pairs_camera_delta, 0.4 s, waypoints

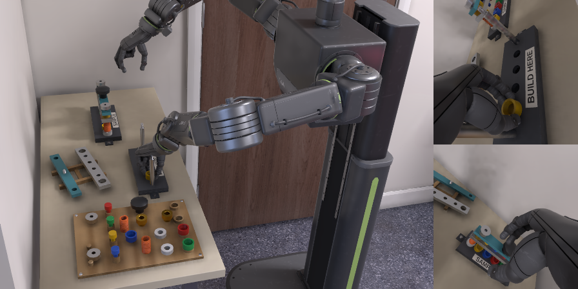R -246 -226 1546, -5 85 53, -96 11 -25, 40, tips 13 13 104, 20 66 105, 5 66 105, -9 34 55, -18 32 50. L -178 76 1430, -12 88 45, 75 38 -54, 20, tips 12 -22 104, 20 -54 105, 5 -55 105, -8 -35 48, -18 -34 44. Base. Camera 856, 4 -85 -53

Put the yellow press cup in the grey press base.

R: position x=+0 y=+0 z=+0 grip=+1 thumb thumb_x=+0 thumb_y=+0 thumb_z=+0 index index_x=+0 index_y=+0 index_z=+0 middle middle_x=+0 middle_y=+0 middle_z=+0 ring ring_x=+0 ring_y=+0 ring_z=+0 little little_x=+1 little_y=+0 little_z=+0 | L: position x=+2 y=-14 z=-8 grip=+2 thumb thumb_x=+0 thumb_y=+0 thumb_z=+0 index index_x=+0 index_y=-2 index_z=+0 middle middle_x=+0 middle_y=+0 middle_z=+0 ring ring_x=+0 ring_y=+0 ring_z=+1 little little_x=+0 little_y=+0 little_z=+0 | base forward=+0 left=+0 turn_left=+0.0
